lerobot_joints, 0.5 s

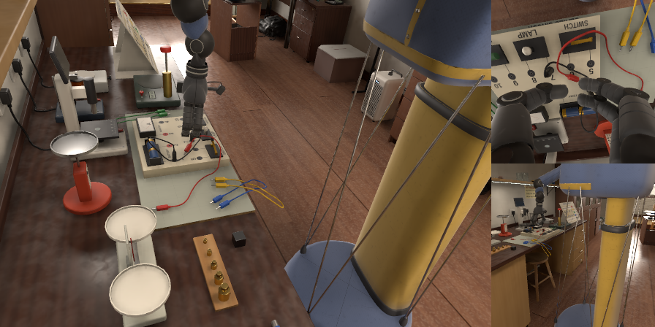R joints 83 40 -116 113 -59 -22 75, 633 -184 870, 10 3 -99, 10 99 4, 15, tips 0 -20 159, 15 18 160, -15 18 160. Torso joints 891. Base. Camera 733 730 1431, -24 -77 -59, -97 23 9
{"j1.pos": 82.5, "j2.pos": 39.6, "j3.pos": -116.3, "j4.pos": 112.9, "j5.pos": -59.4, "j6.pos": -22.4, "j7.pos": 75.1, "grip.pos": 10, "thumb_x.pos": 0.0, "thumb_y.pos": -19.6, "thumb_z.pos": 158.8, "index_x.pos": 15.2, "index_y.pos": 18.0, "index_z.pos": 160.2, "middle_x.pos": -15.2, "middle_y.pos": 18.1, "middle_z.pos": 160.2, "t1.pos": 890.6, "forward.pos": 0.0, "left.pos": 0.0, "turn_left.pos": 0.0}

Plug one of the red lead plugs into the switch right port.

{"j1.pos": 80.8, "j2.pos": 45.6, "j3.pos": -118.2, "j4.pos": 117.0, "j5.pos": -44.2, "j6.pos": -31.5, "j7.pos": 53.6, "grip.pos": 10, "thumb_x.pos": 0.0, "thumb_y.pos": -19.5, "thumb_z.pos": 159.1, "index_x.pos": 15.2, "index_y.pos": 18.3, "index_z.pos": 160.4, "middle_x.pos": -15.2, "middle_y.pos": 18.2, "middle_z.pos": 160.2, "t1.pos": 891.0, "forward.pos": 0.0, "left.pos": 0.1, "turn_left.pos": 0.0}
